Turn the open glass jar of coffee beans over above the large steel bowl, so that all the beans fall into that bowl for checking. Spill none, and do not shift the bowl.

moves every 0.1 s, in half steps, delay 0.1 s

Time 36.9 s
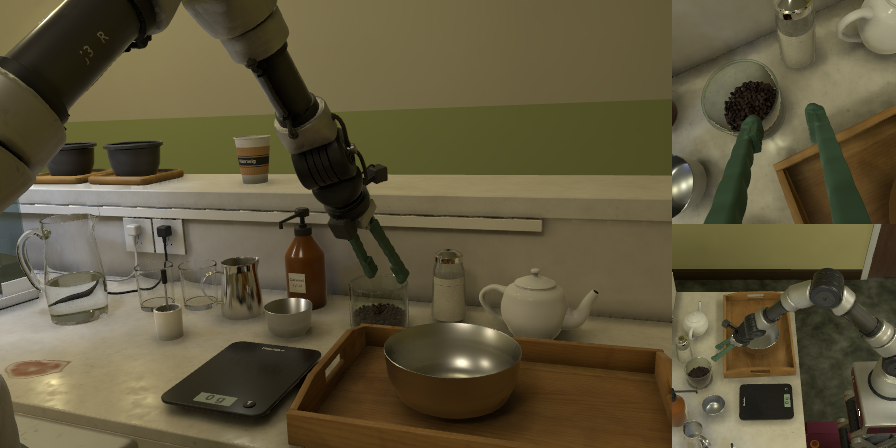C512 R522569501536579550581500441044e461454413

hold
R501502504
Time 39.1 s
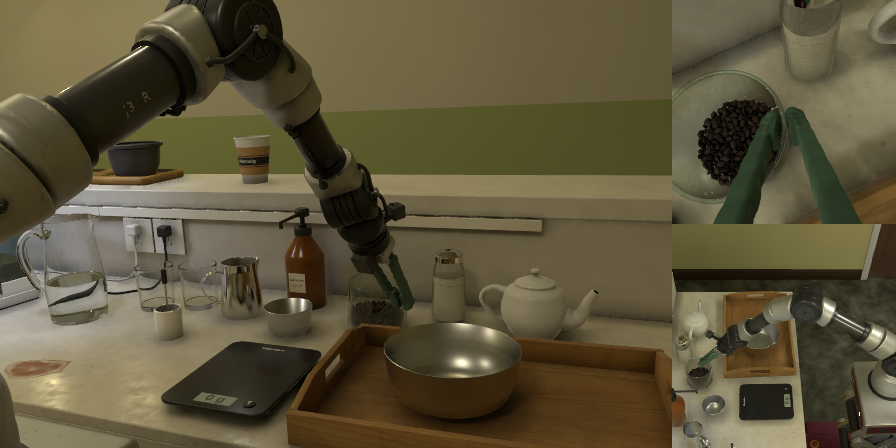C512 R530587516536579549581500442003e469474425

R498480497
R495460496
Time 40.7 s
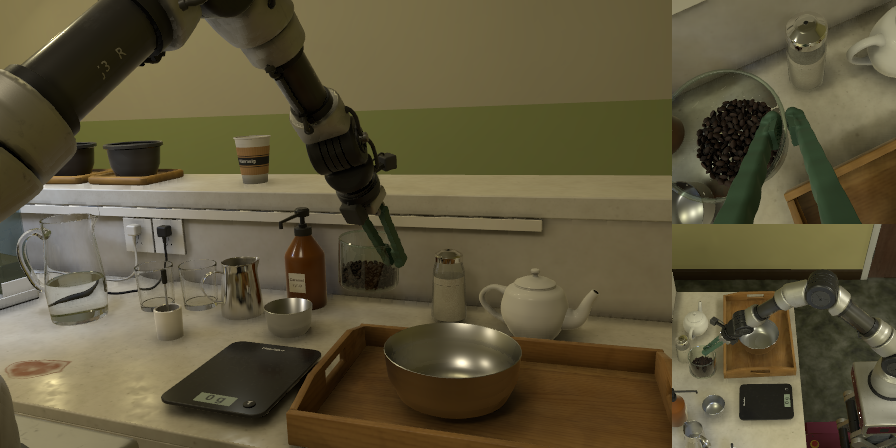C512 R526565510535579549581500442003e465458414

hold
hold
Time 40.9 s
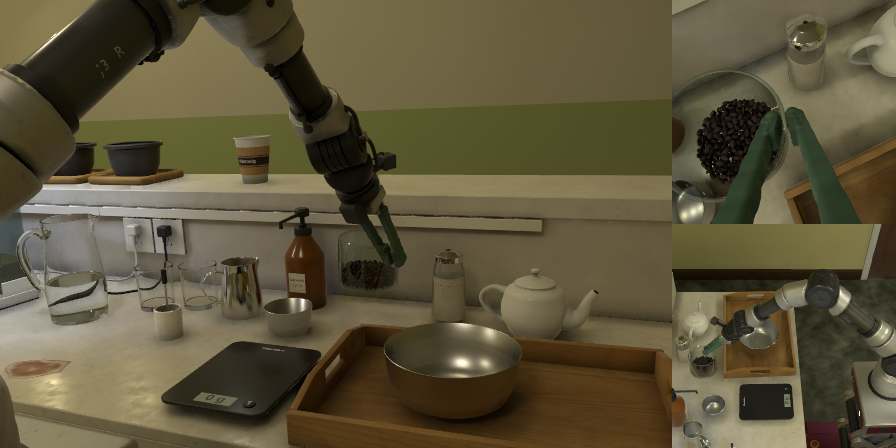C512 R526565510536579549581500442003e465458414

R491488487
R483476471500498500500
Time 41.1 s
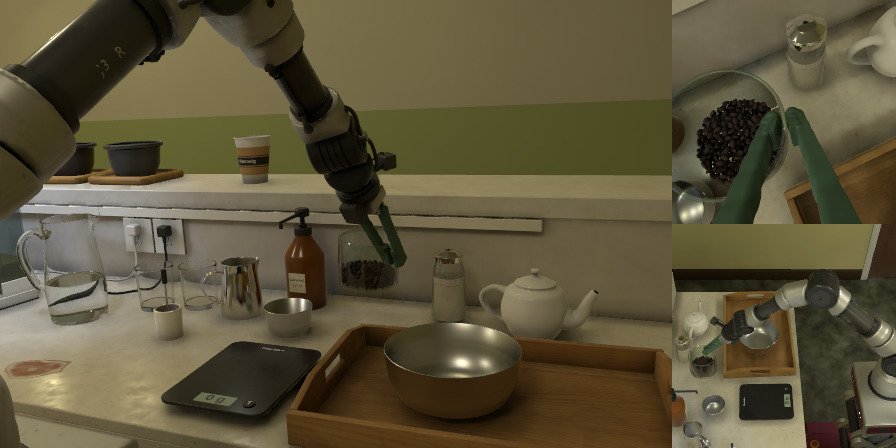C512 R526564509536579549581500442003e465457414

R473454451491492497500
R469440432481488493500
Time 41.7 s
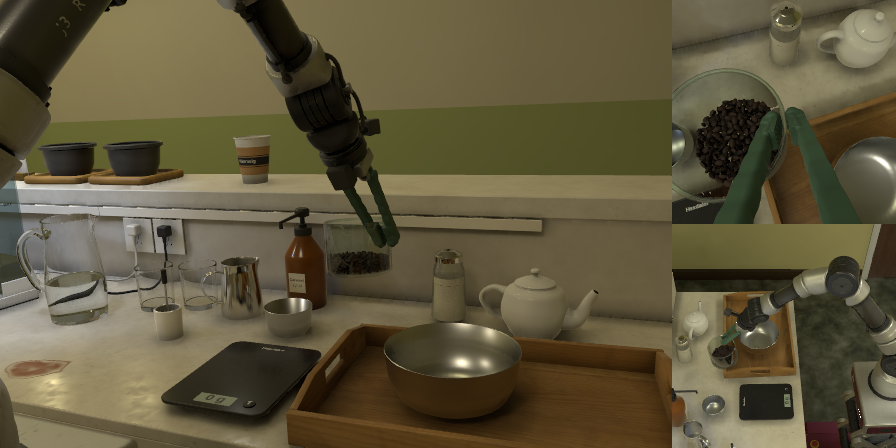C512 R524550486537586535588480457003e459442398

R565484402470482491500
R568486403469482489500
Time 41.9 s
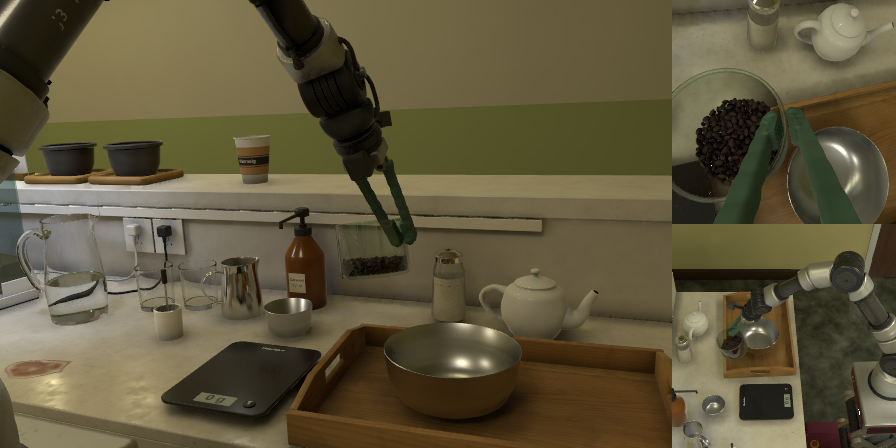C512 R531548476538588528590472465003e462442393

R568486403469482489500
R566486404468482488500
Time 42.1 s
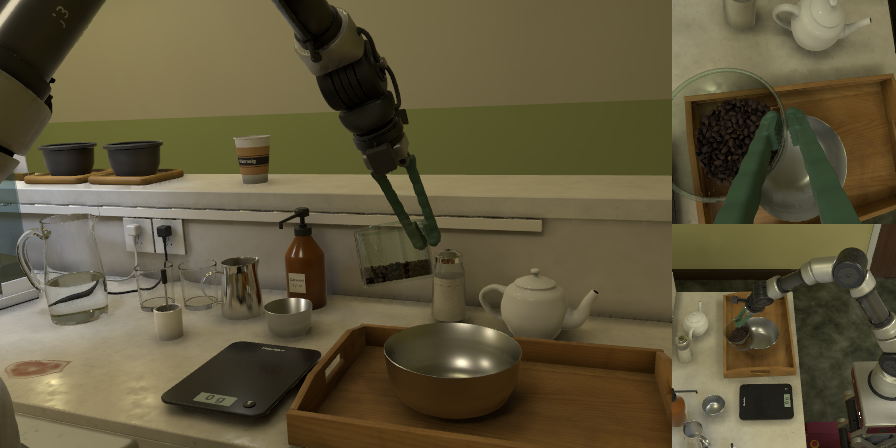C512 R538547466541589520590464476003e464442390

R564490405469482489500e537526502
R564492405469482489500e538526504
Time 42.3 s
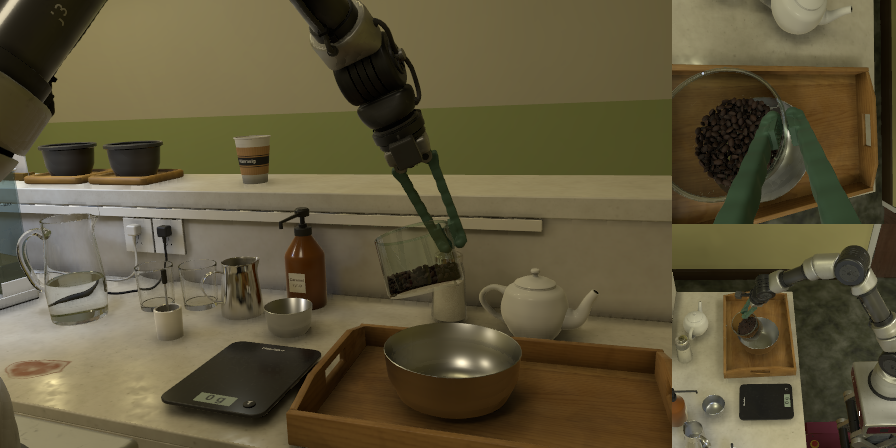C512 R545546456543589512590458487003e466442387

R564498405468482488500e537528509
R563504406470482487500e536530515
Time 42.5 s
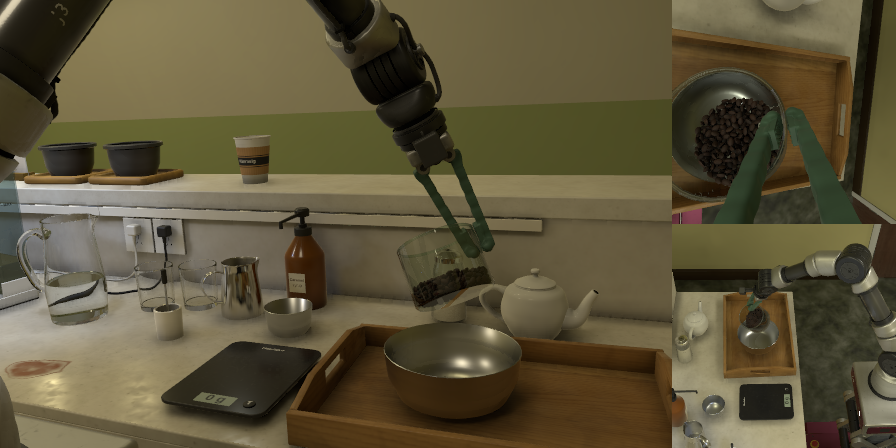C512 R553546446547588505588453498003e468442385

R557512412471482488500e537534519
R550514424475484490500e534534523
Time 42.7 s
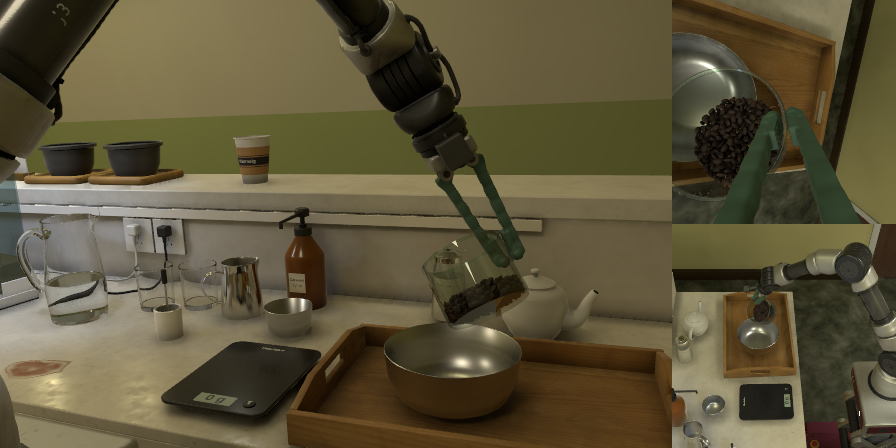C512 R559548436551586498586450510003e470443384

R533512445481490493500e531532525
R519508463488494496500e526530526
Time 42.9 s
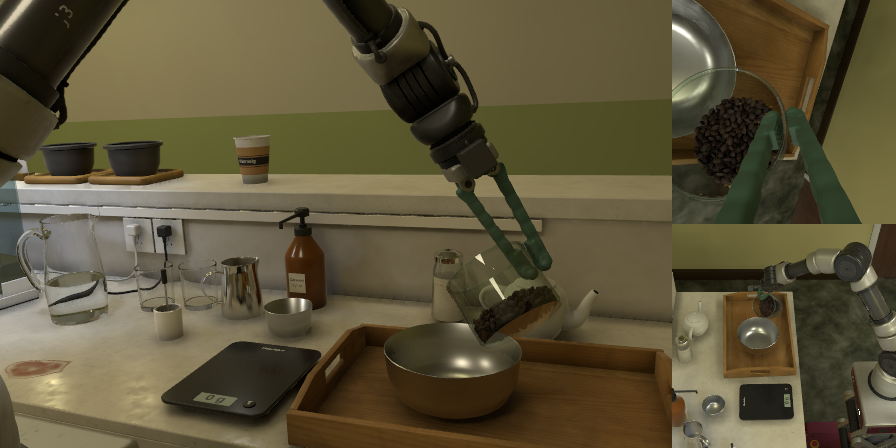C512 R564549430553585494584448517003e471444385

R507502481493498497500e523526523
hold
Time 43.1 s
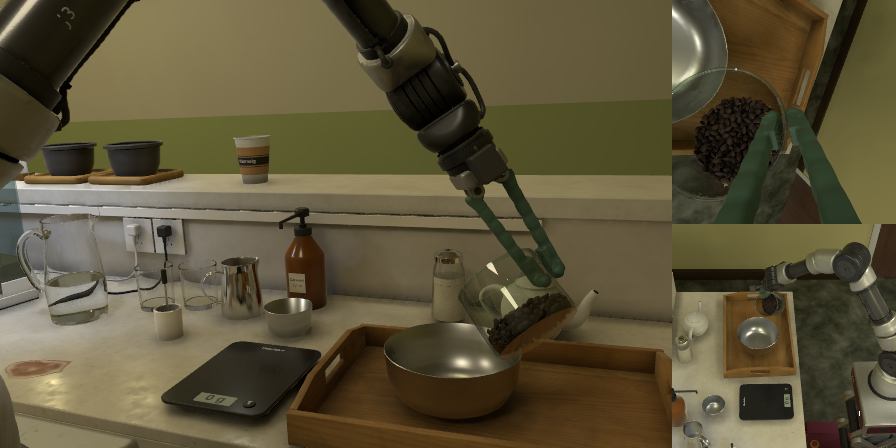C512 R565550428554584493583448519003e472444385

hold
hold
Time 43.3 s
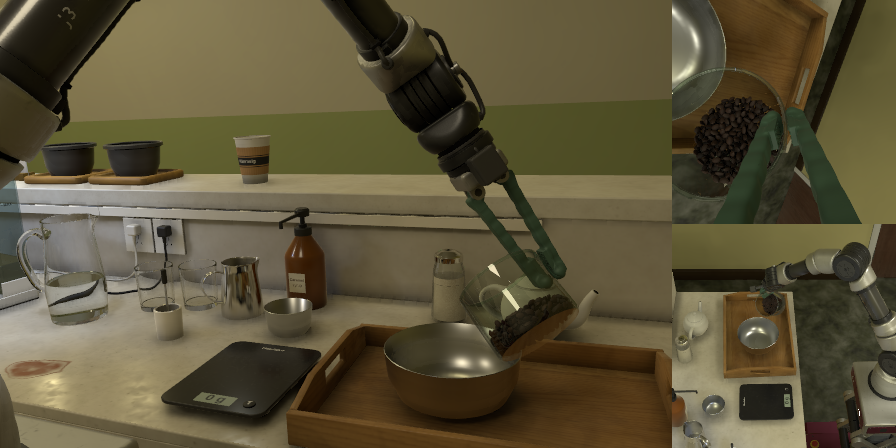C512 R565550428554584492583448519003e472444385

hold
hold
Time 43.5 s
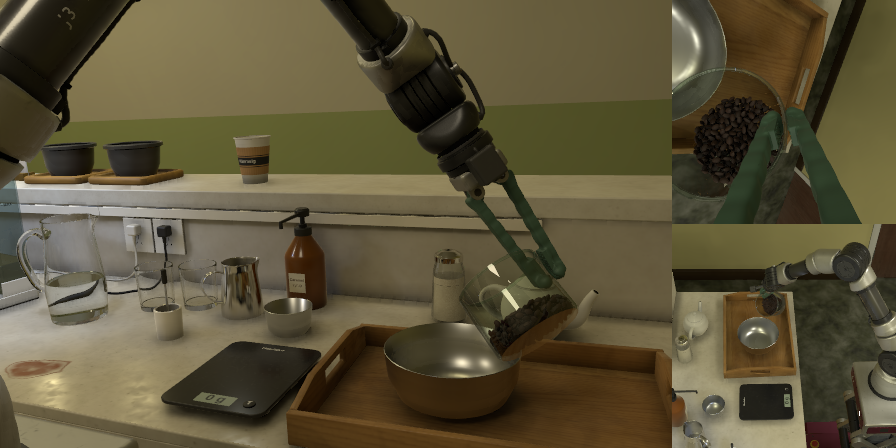C512 R565550428554584492583448519003e472444385

R499496498495498496500
R497494502488496493500
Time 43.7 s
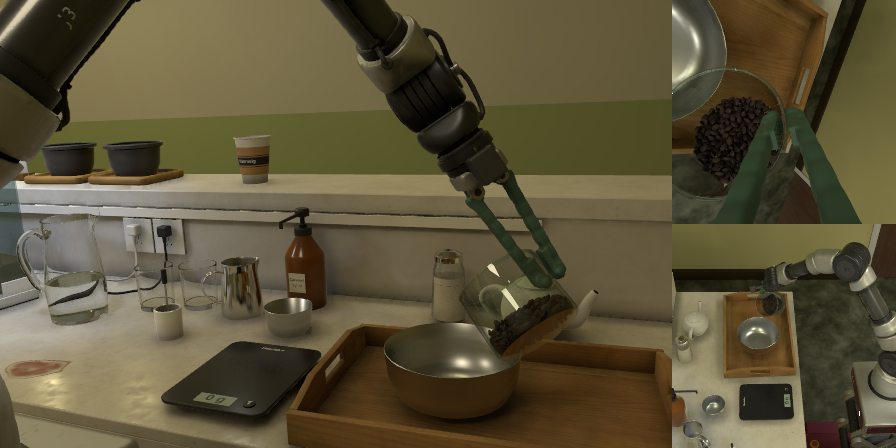C512 R565550428555583492582447520003e471444386

R495494511482496488500
R494494513476494482500
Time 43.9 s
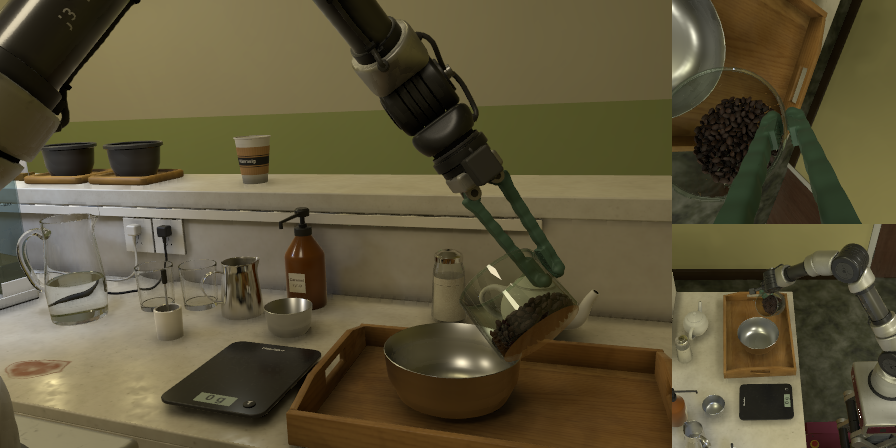C512 R565550429559580488580445525003e470445389

R492496517471492478500
R490498518468492478500
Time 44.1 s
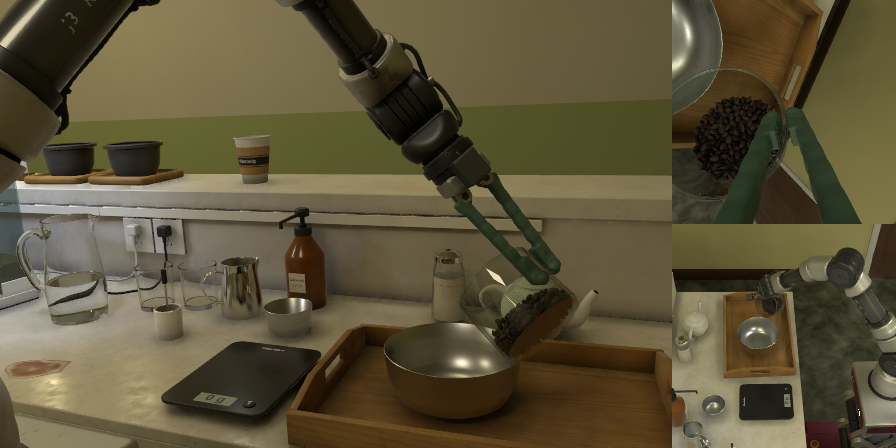C512 R564549432565574482575442533003e467446396

R490500518468492478500
R489502519471492478500
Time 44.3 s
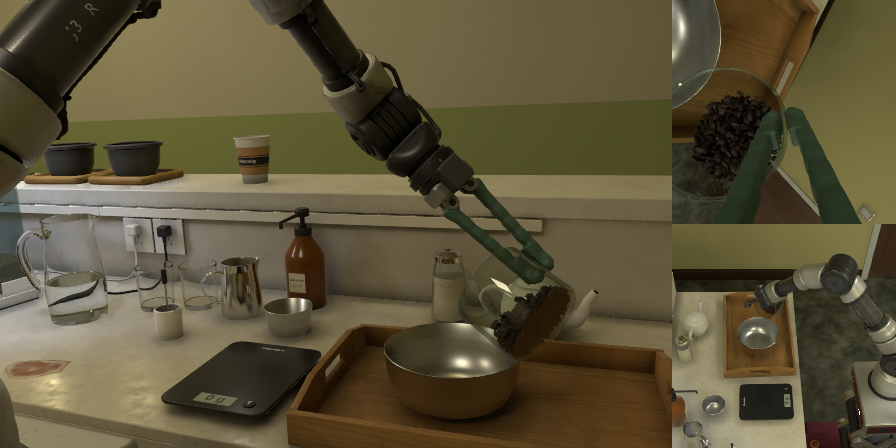C512 R563550434572565476569440542003e465449403

R486504519471492478500
R484506520471492478500
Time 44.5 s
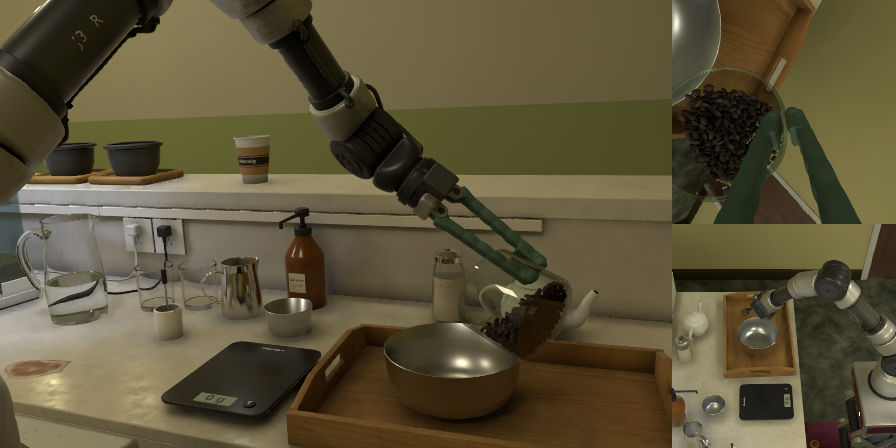C512 R562550436577556471562440550003e462452410

R484506520471492478500
R486504519471492478500
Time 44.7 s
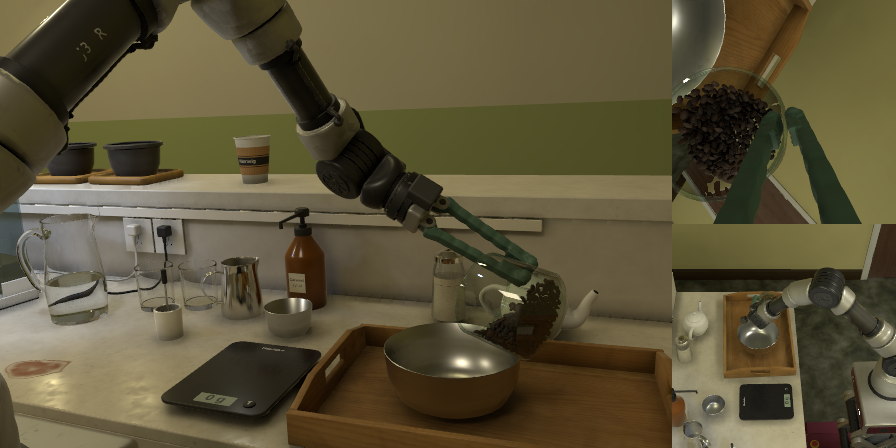C512 R560551439583547468556441558003e460457416

R485500517474492479500
R485498517475492480500
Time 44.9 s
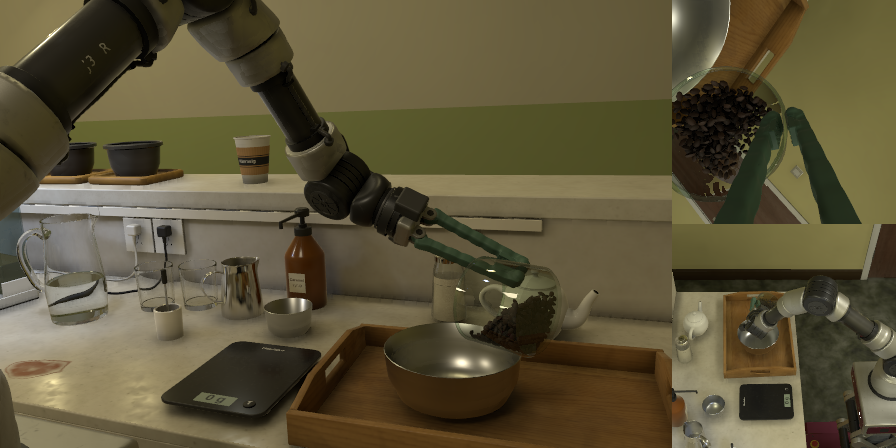C512 R559552441587537467549443566003e458461422

R485498517473494482500
R483500518473494482500
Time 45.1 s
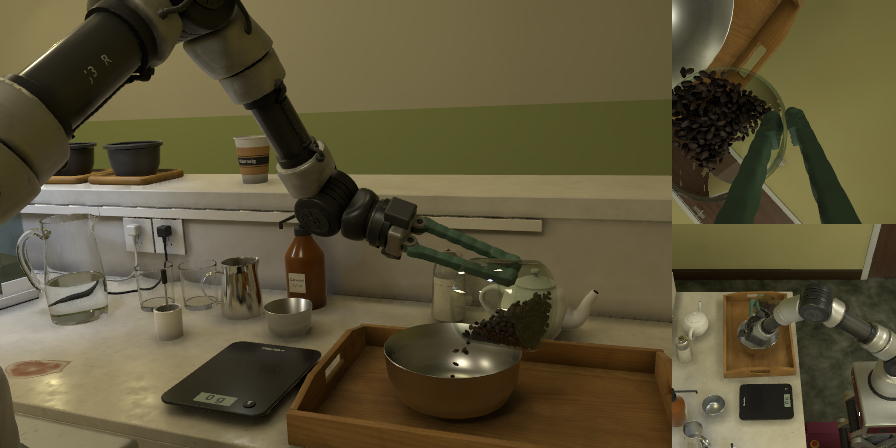C512 R557552444590527466544446572003e456465427

R483502518475492480500e495574554
R482502519475492480500e495576551
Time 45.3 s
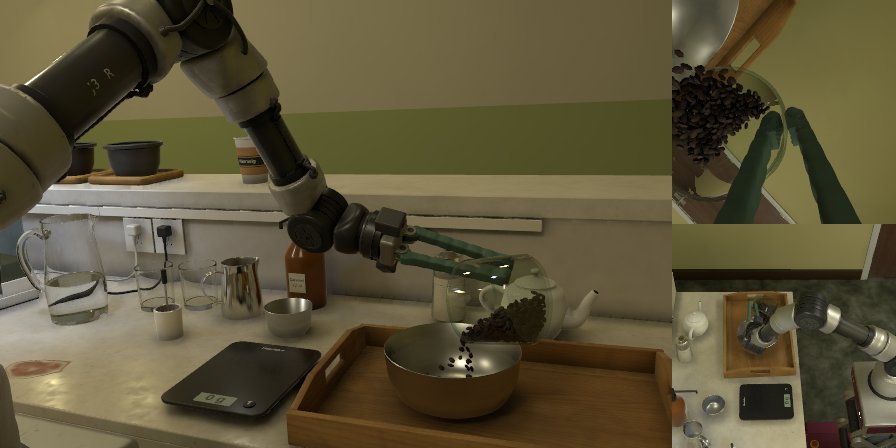C512 R556552446593518467538450578003e454470431

R482504517475492480500
R482502517475492480500
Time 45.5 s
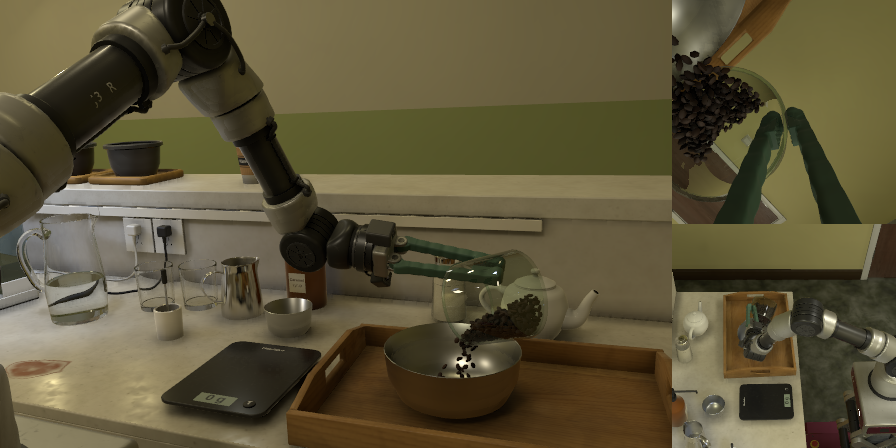C512 R554553449594508468532455583003e453475435

R482502517472492480500
R479504516472494480500
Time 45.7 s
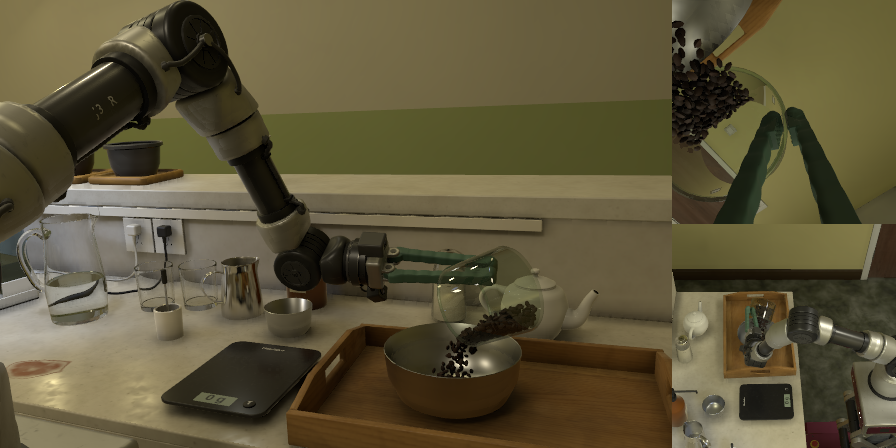C512 R552553451595498470526462588003e450481440

R481506515475494480500
R483506514476494482500
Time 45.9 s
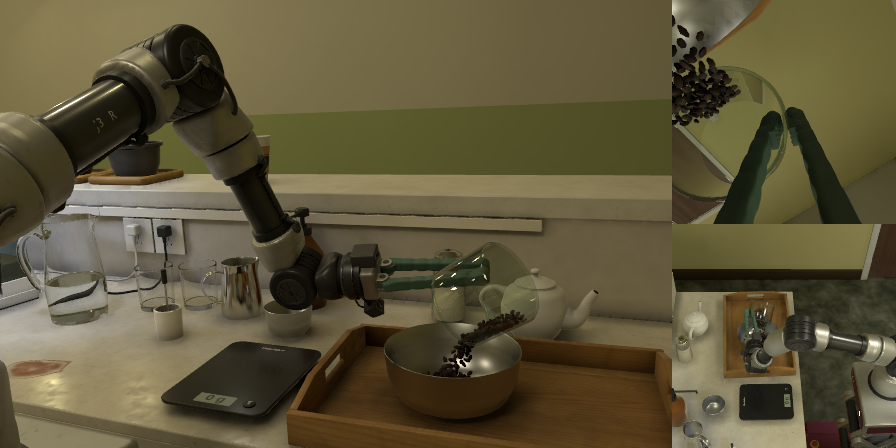C512 R550554453596488473522468592003e448488443

R488502508481494486500
R492502503489496491500
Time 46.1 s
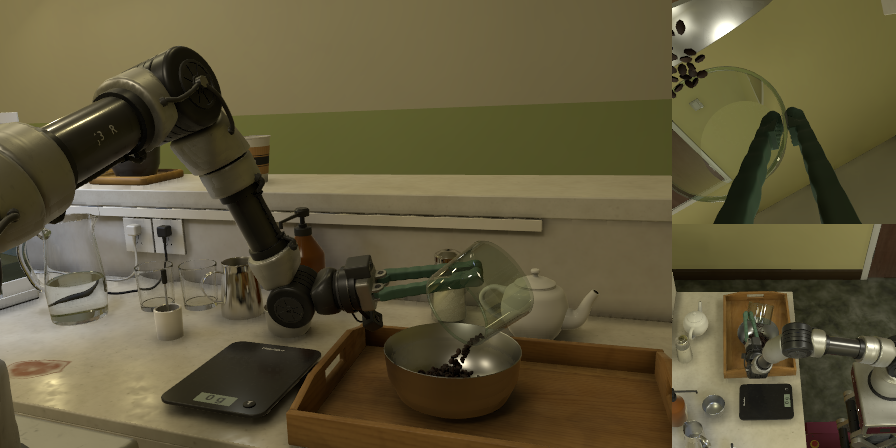C512 R549555454595480476518474595003e447493445

R494500499495498496500
hold
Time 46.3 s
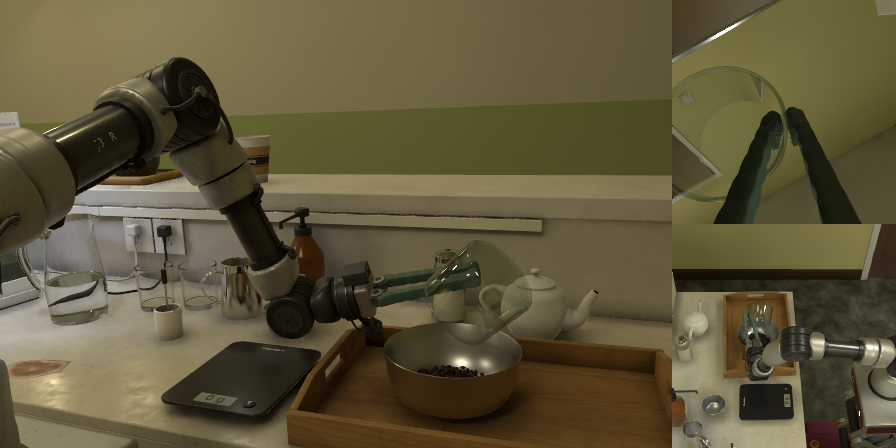C512 R548555455595478478517476596003e446494446

hold
hold
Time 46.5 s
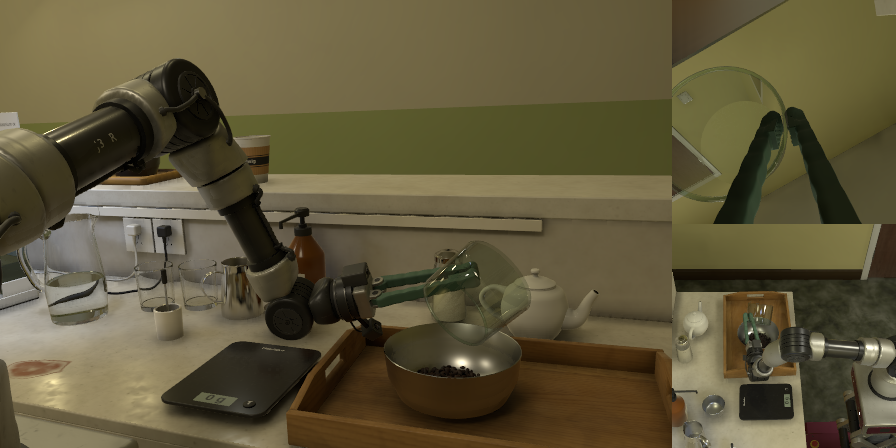C512 R548555455595478478517476596003e446494446

hold
hold
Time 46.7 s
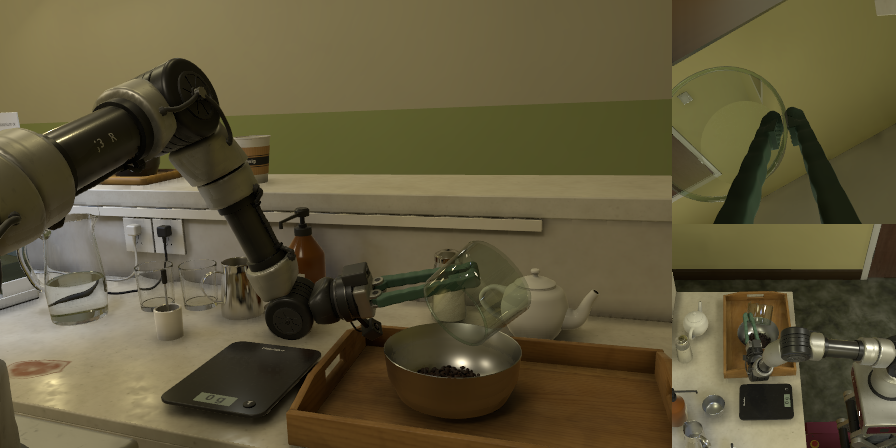C512 R548555455595478478517476596003e446494446

R499496496
hold
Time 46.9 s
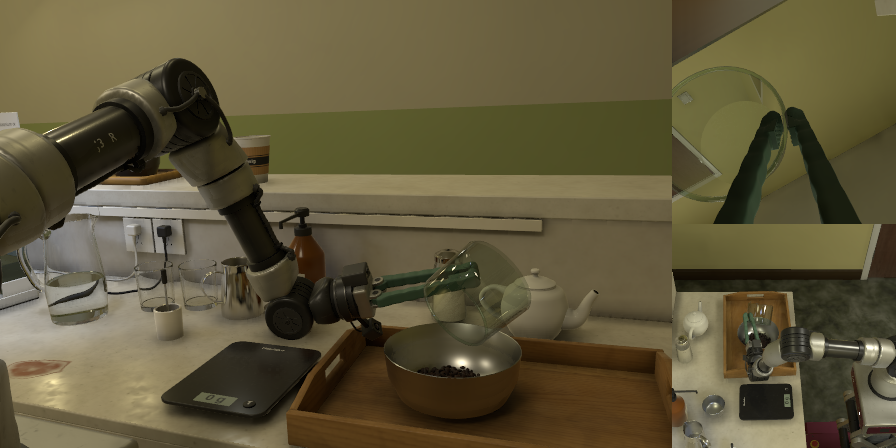C512 R548555455595479478517476596003e446494446

hold
hold
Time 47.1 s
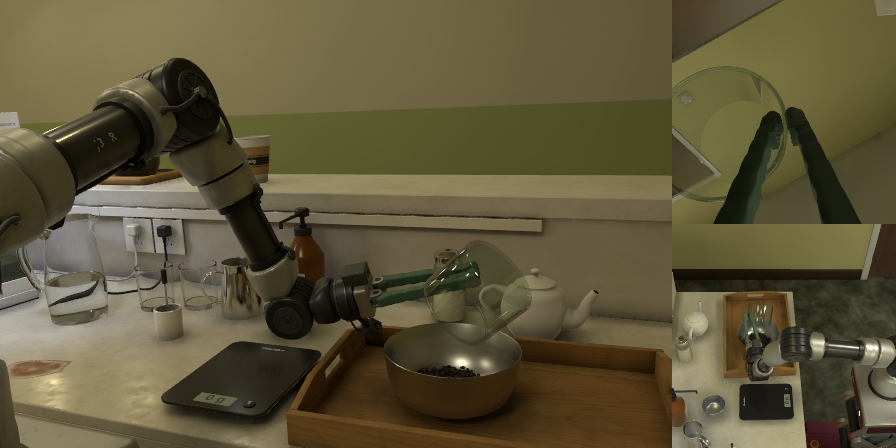C512 R548555455595479478517476596003e446494446

R497494502504502502500
R494488509509502503500
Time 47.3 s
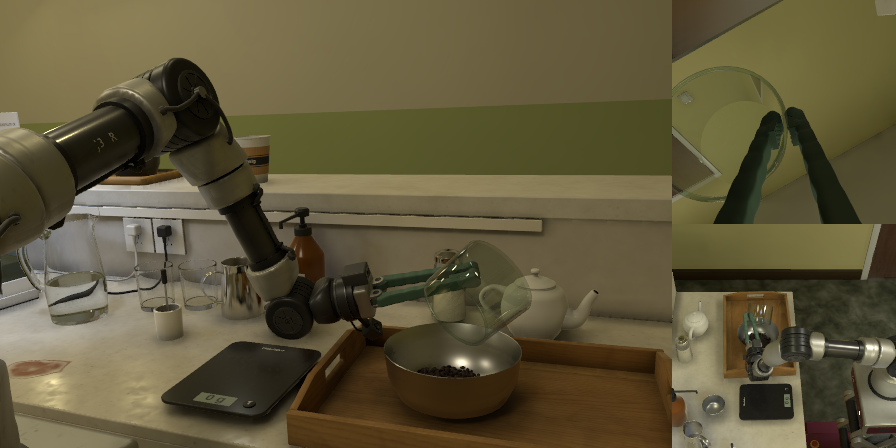C512 R548555455595479477518475595003e446493446

R486480519517504508500
R480476525525506512500
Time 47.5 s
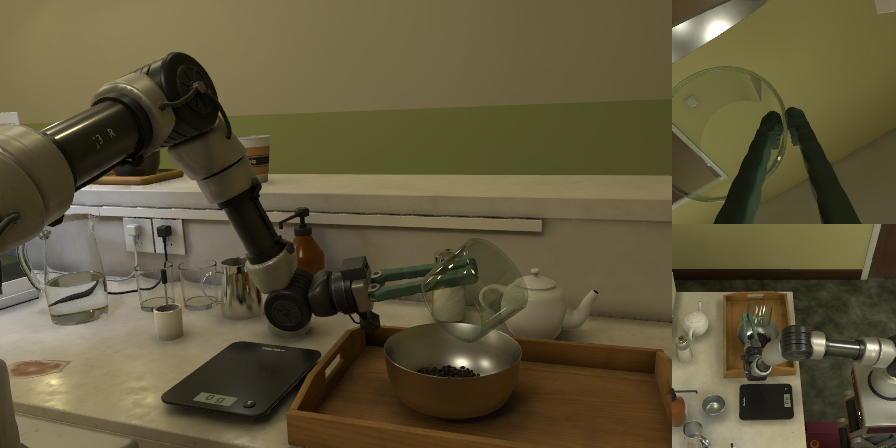C512 R547553457595483474520469593003e446490445

R477474530532508515500
R478474532533510514500
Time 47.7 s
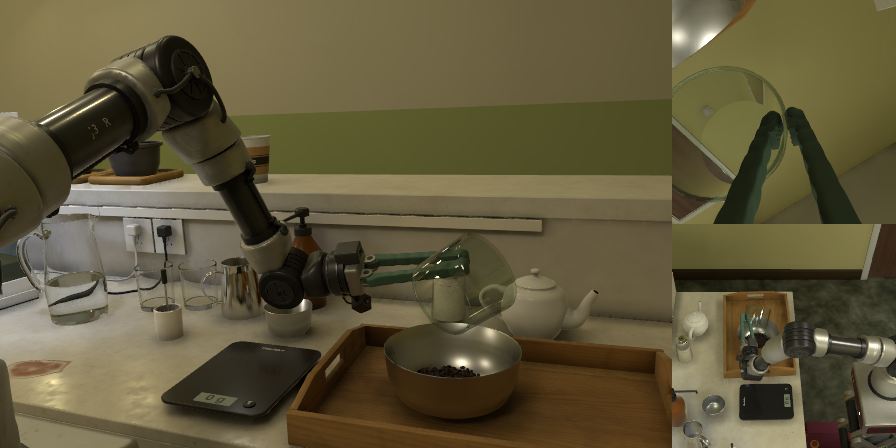C512 R544551460595492470525460588003e445484443

R478474532533510514500
R478478529530508513500
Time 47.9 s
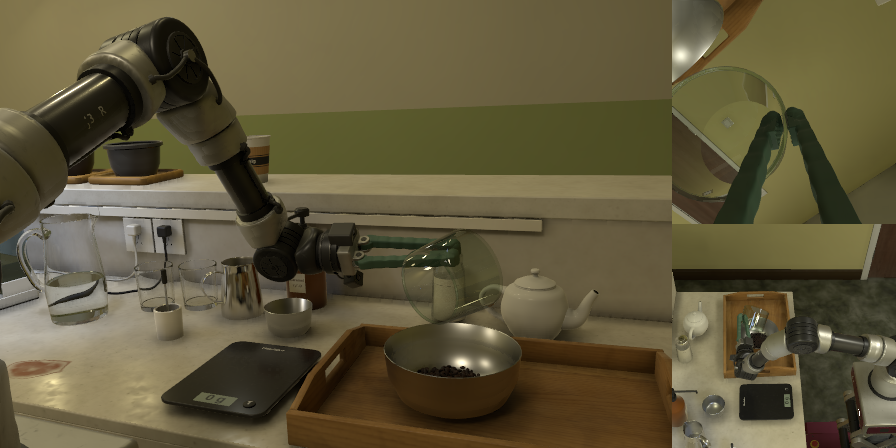C512 R542549464594502466531450581003e444480441

R477480530530508513500
R478482529532508515500
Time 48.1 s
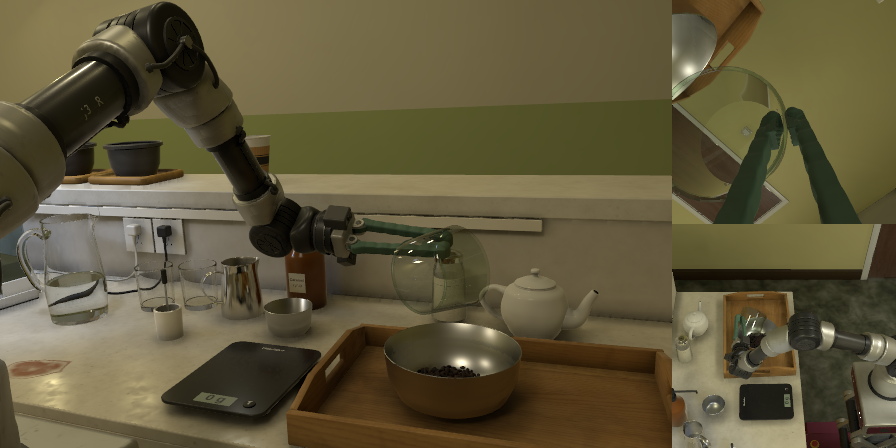C512 R540547468592511464536443574003e444476439

R478484529533508514500
R477488527533508514500
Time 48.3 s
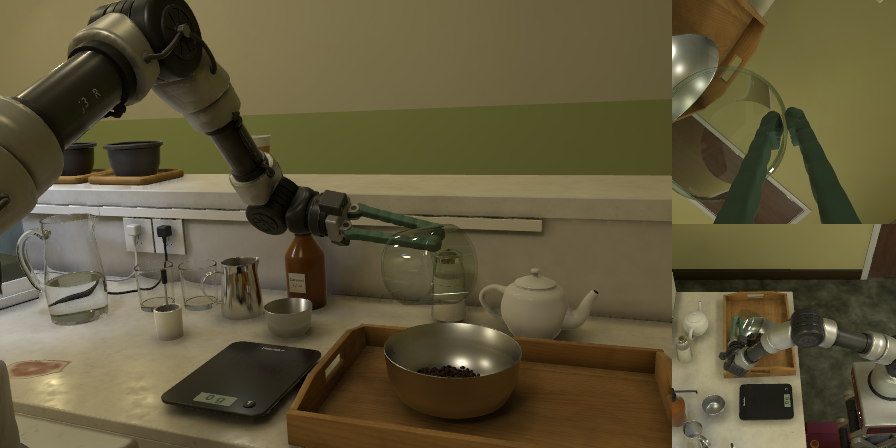C512 R537545471590521463542436565003e444472437

R477490527533508514500
R478490529532508515500
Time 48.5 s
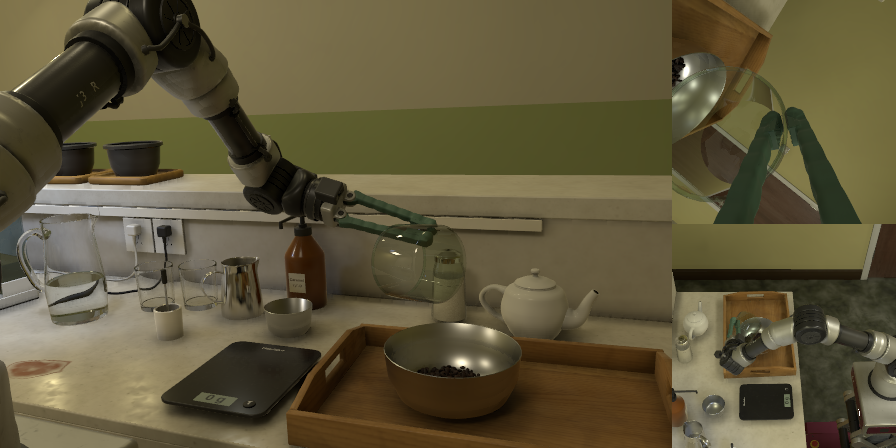C512 R535544475588530463547431555003e445470435

R477492527532508515500e524516501
R476492525533508514500
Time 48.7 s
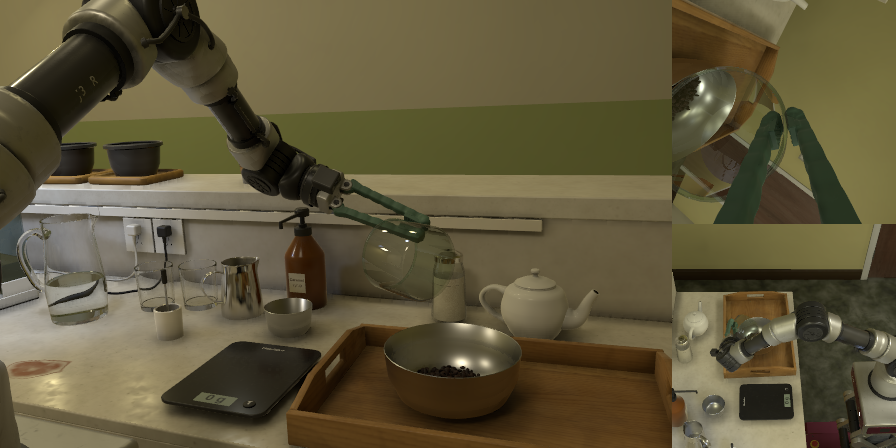C512 R533544478585540465553428545003e446467433

R478494524533508514500
R476494525532508515500
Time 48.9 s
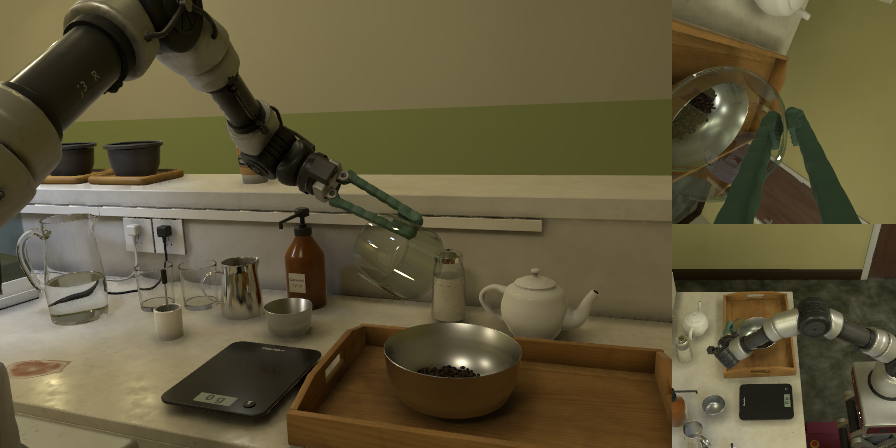C512 R530544481581549468558426534003e447465431

R477496527533508514500
R476498525533508514500
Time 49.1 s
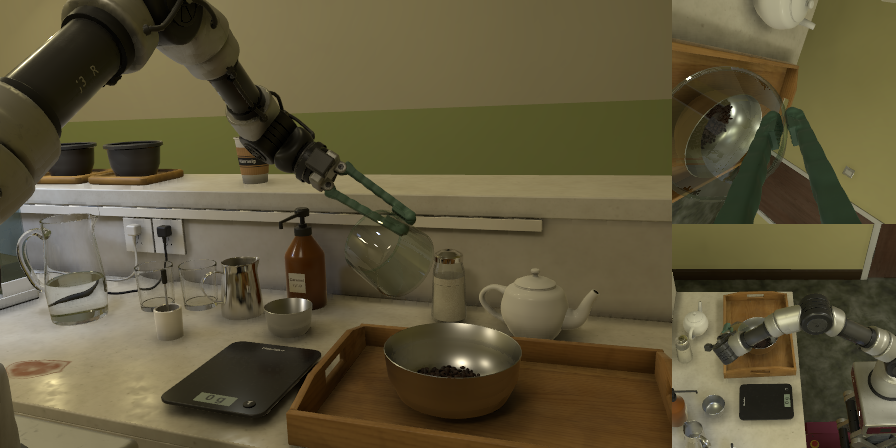C512 R528543484577557472563426523003e447463429

R476498525533508514500
R476500525532508515500
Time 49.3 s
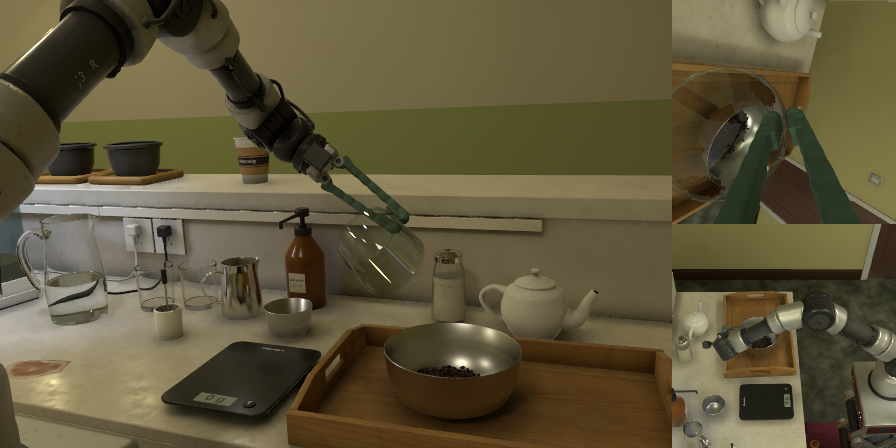C512 R525544487573564477568427512003e448460427

R476500525532508515500
R477502527534508516500
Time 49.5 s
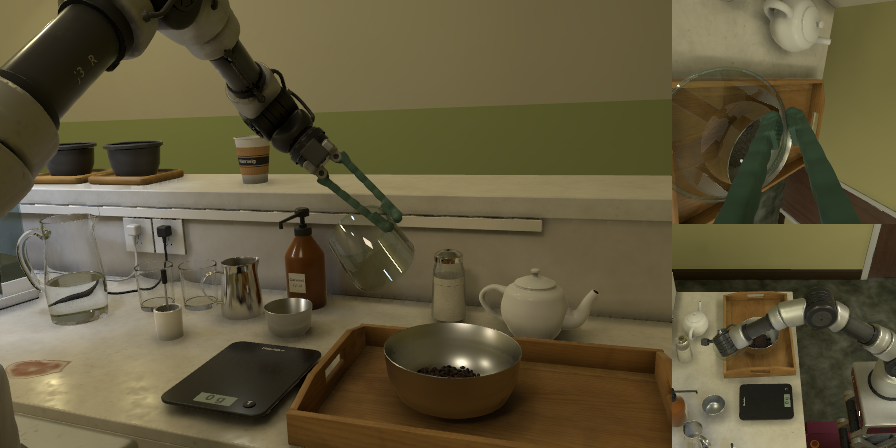C512 R523544491569571483572430501003e449459425

R480506528534510516500
R483510528532508515500
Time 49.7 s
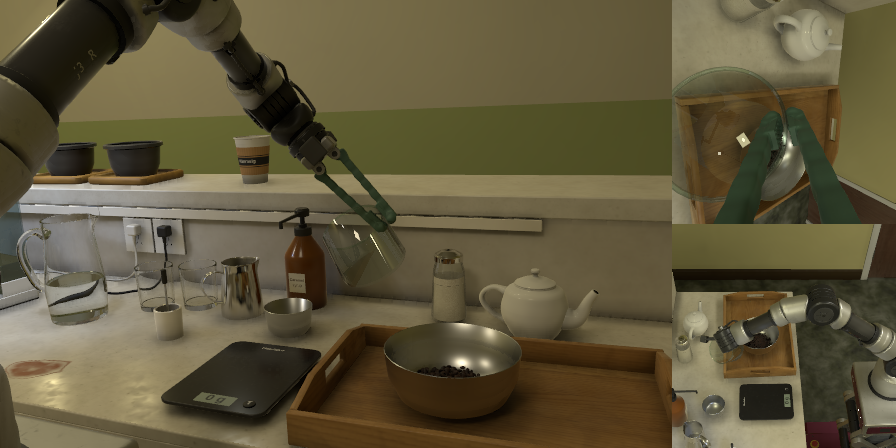C512 R521545494564576490575435490003e450457423

R491518530532508515500
R497522531534508516500
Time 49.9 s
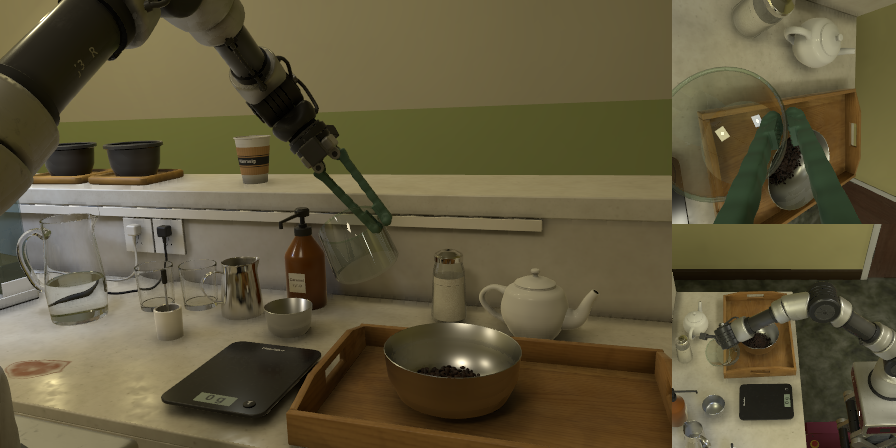C512 R520547498559580497578441480003e451457422

R504526528534508516500
R509532525534508516500
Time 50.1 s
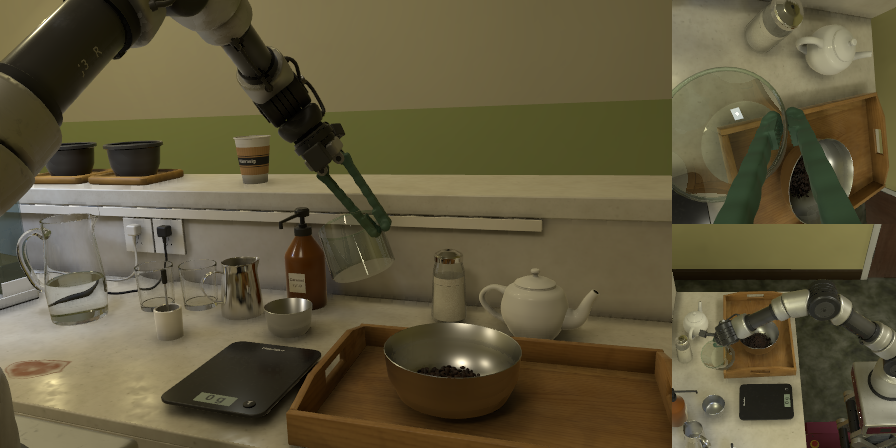C512 R520550501555583506581449470003e454457420

R515536523533508514500
R519536521533508514500
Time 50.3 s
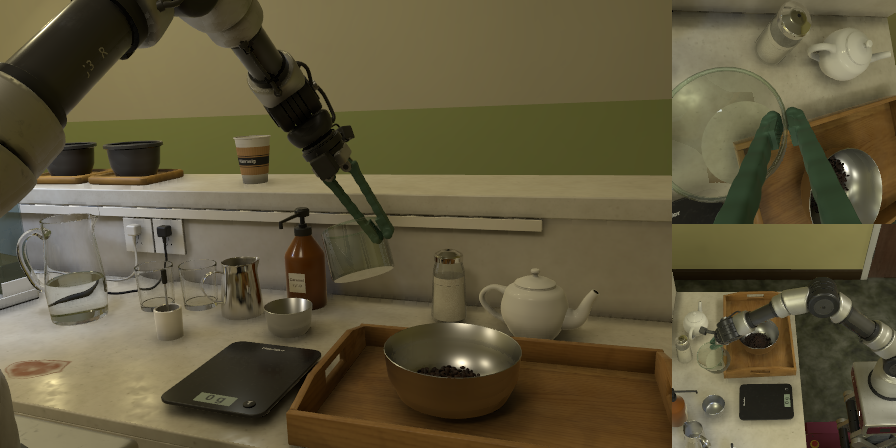C512 R522554504551585515582458462003e457457419

R519538521534508516500
R519540521534508516500
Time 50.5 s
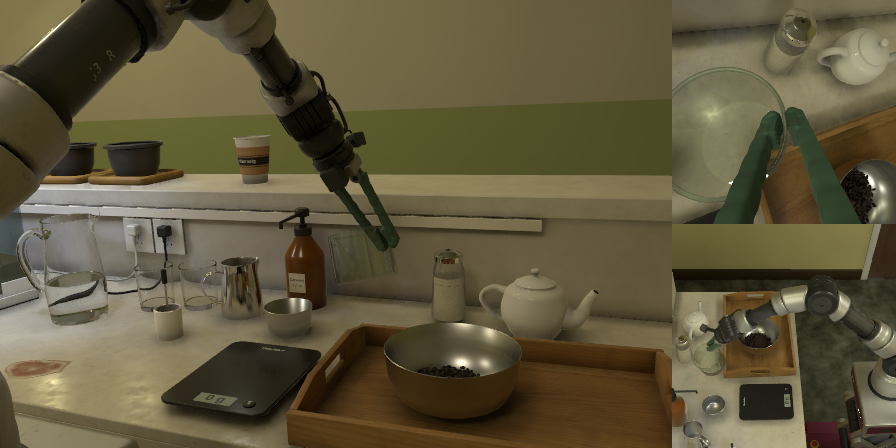C512 R524559507546585524583468454003e461459418

R518542520533508514500
R515546519533508514500
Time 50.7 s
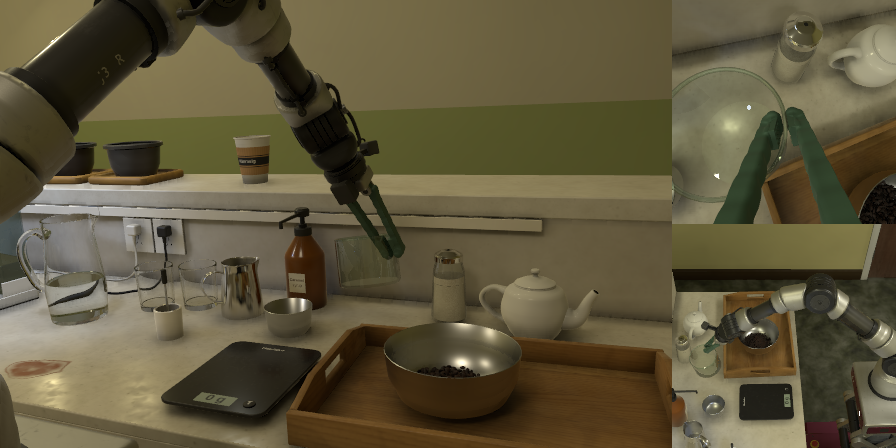C512 R527564510542584533583479448003e464461418

R515556519530508513500
R514570517525506512500
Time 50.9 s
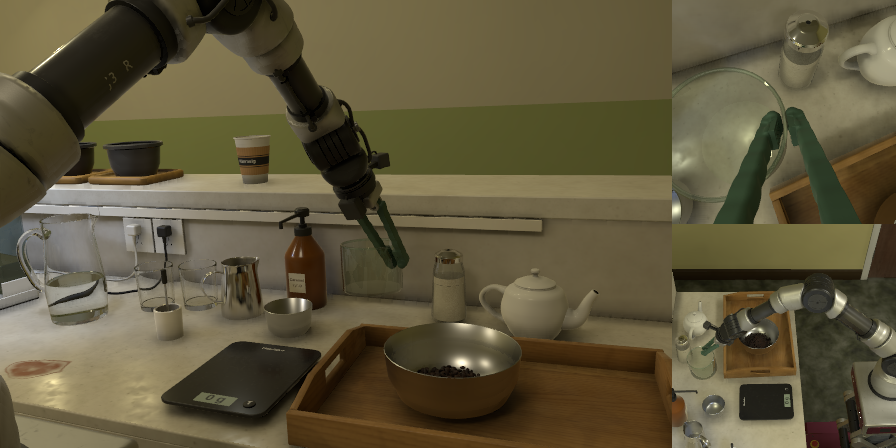C512 R529569512539582541582489444003e467464418

R508574512516502506500
R502566506
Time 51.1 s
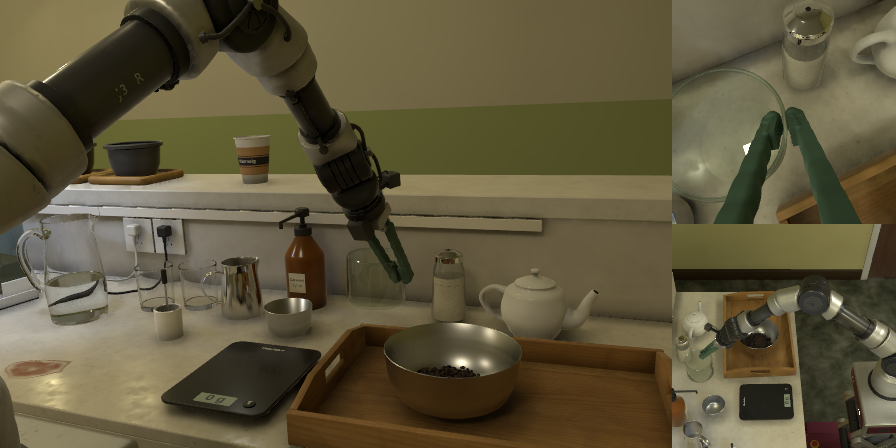C512 R531578514537581546582496442003e470469421

R494552502
R496536498
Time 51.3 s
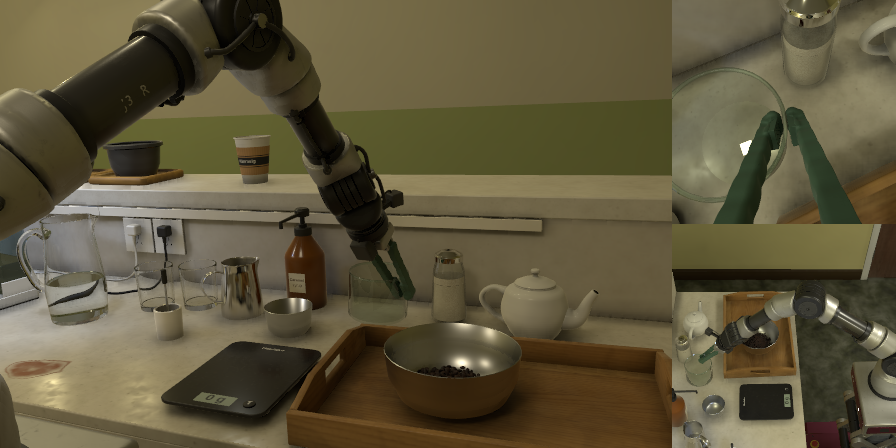C512 R531584515537580547582496442003e469473424

R495522496
R497510495500500500538
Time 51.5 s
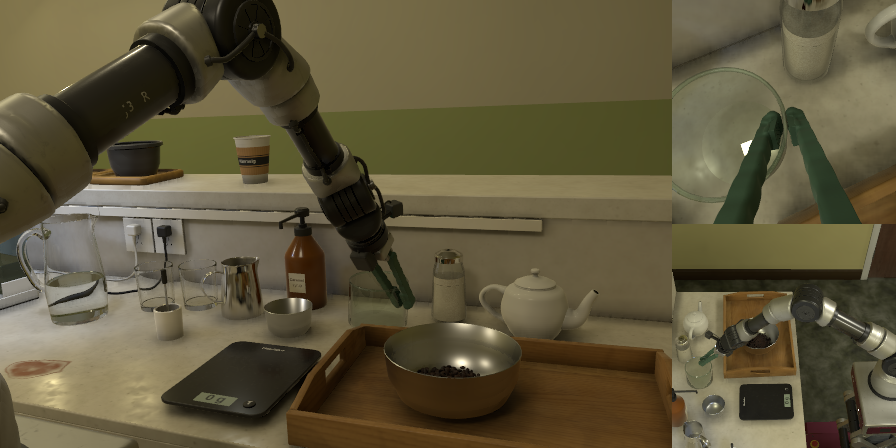C512 R531587515537580547582496442003e469474425

R493506497
hold
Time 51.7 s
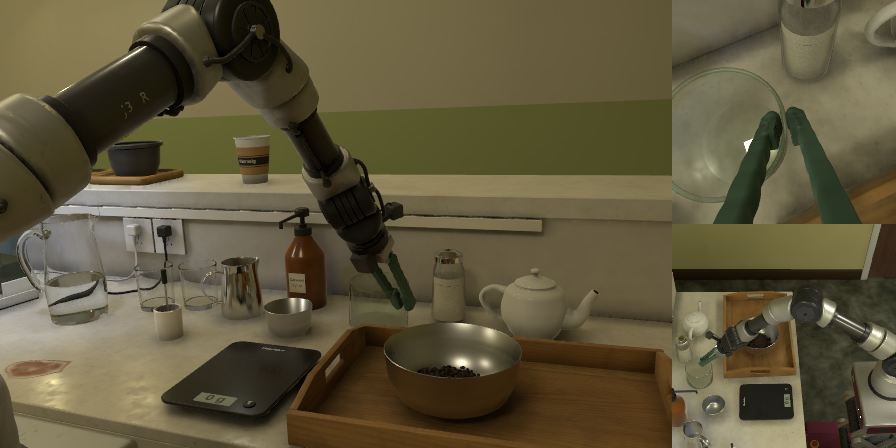C512 R530587515537580547582496442024e469475426

hold
hold
